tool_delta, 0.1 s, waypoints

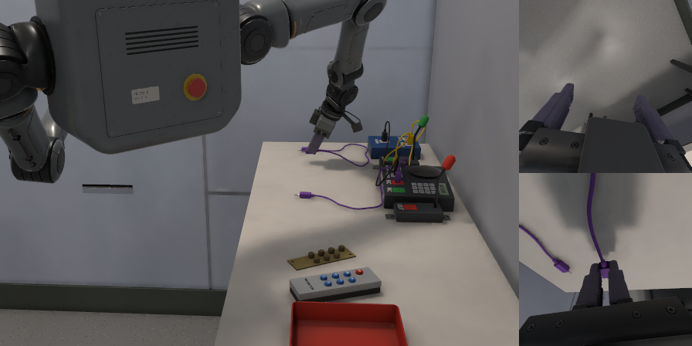R 155 585 1794, -36 89 27, -24 19 -95, 15. L -482 516 1584, 0 100 0, 81 0 59, 94. Base. Camera 1416, 0 35 94, 100 1 0

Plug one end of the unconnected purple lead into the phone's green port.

R513529465525522474493 L500500500 B500500500
